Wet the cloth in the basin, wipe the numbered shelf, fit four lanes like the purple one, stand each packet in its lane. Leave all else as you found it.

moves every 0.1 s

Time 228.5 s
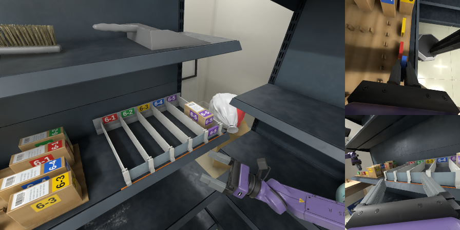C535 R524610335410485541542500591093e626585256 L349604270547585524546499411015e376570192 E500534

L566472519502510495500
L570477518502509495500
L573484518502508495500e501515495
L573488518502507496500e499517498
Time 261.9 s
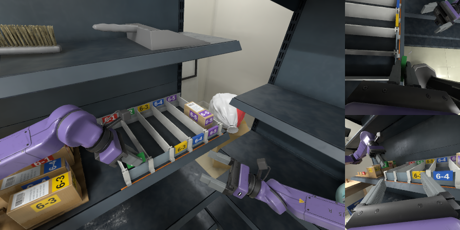C535 R523610335410485541542500591093e626585256 L472602334550583524545499411015e374576274 E500534

L547514547498490505500
L542514541498491505500
L534513534499492504500
L527511526500494503500
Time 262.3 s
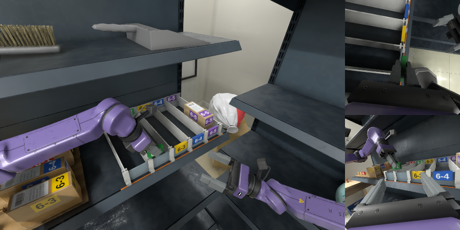C535 R523610335410485541542500591093e626585255 L485606346543586526553499415015e388574289 E500534

L517506517
hold
L503501504500499500500
hold
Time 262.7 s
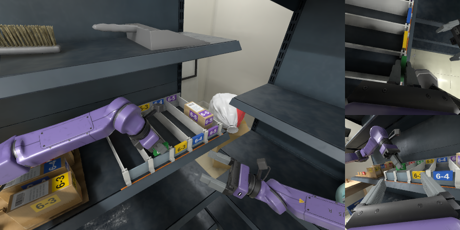C535 R523610335410485541542500591093e626585256 L488607349542587528555500416015e393574293 E500534

hold
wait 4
L500503500
L499507500
L499510499
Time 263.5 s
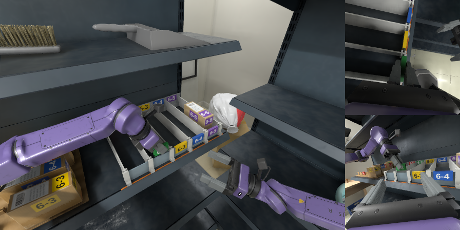C535 R523610335410485541542500591093e626585256 L488608350542587527555500416015e393574293 E500534

L499512499
L499512499
L500511500
L500508500
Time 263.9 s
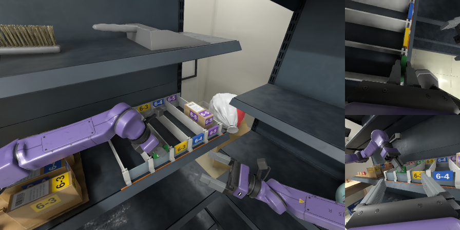C535 R523610335410485541542500591093e626585256 L488612349542587527555500416015e392576293 E500534

hold
hold
hold
hold
L500506500
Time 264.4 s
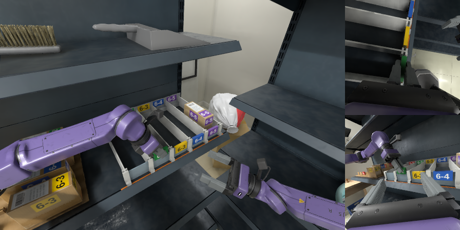C535 R523610335410485541542500591093e626585256 L488613349542587527555500416015e392576293 E500534

L500513500
L500517500
L500516500e499510500
L500510500e501508501
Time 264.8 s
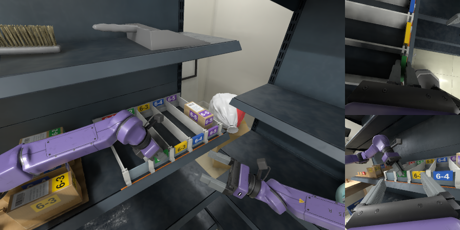C535 R523610335410485541542500591093e626585256 L488618349542587527555500416015e392578293 E500534

L500505500500500500513
hold
hold
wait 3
L500489500
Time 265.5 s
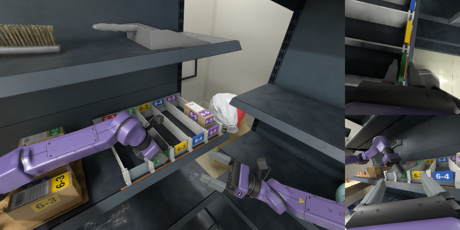C535 R523610335410485541542500591093e626585256 L488618349542587527555500416028e392579293 E500534

L501479500
L501470500
L500470499
L492474496
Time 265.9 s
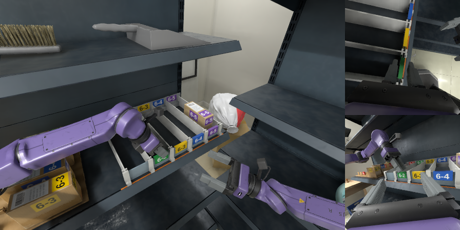C535 R523610335410485541542500591093e626585256 L488610350542587527555500416028e393576293 E500534

L481480491501501499500
L465481484
L452480478502502498500
L442479473502502497500
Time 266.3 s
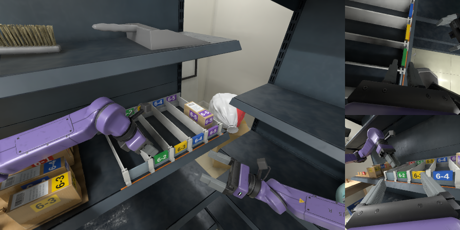C535 R523610335410485541542500591093e626585255 L477604345543586528554500416028e386574287 E500534

L437481470502502497500
L435485468502502497500
L434488467502502497500
L434490466502502496500
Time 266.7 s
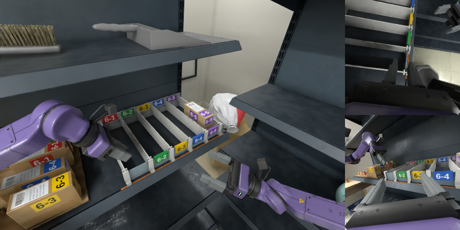C535 R524610335410485541542500591093e626585256 L457599335547583530552501415028e371575269 E500534

L434492464502502496500
L434493463502502496500
L435493463502501497500
L435494462501501497500
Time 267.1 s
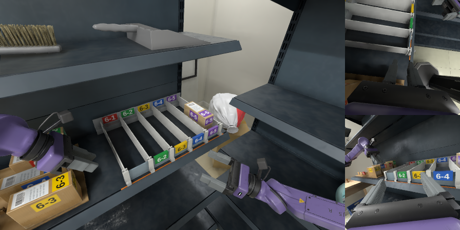C535 R524610335410485541542500591093e626585256 L436596324551580531551501414028e363578245 E500534

L436494461501501497500e499509427
L435496461500501497500e503508430
L435496460e508507435
L435498460500501498500e511505439
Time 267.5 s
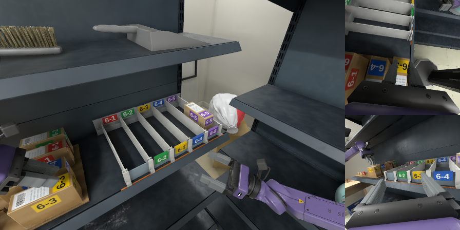C535 R524611335410485541542500591093e626585256 L416596312554578532550500414028e362582222 E500534

L435500459
L435503459499501500500
L435505459498500502500
L434508460497500503500
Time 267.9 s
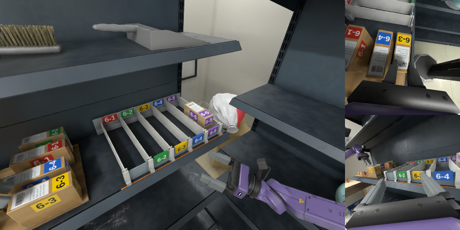C535 R523610335410485541542500591093e626585256 L396596300554578531550500413028e367583206 E500534

L434512460497499505500e515493468
L434516461496499506500e515489473
L435519461496499507500e515484475
L437523462495499508500
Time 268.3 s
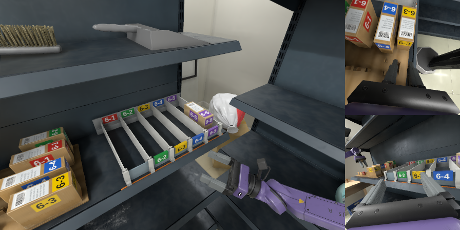C535 R524610335410485541542500591093e626585256 L375600288550582529551500414028e372580196 E500534

L440524464495498508500
L450523470496498507500
L461520477497499505500
L476513486
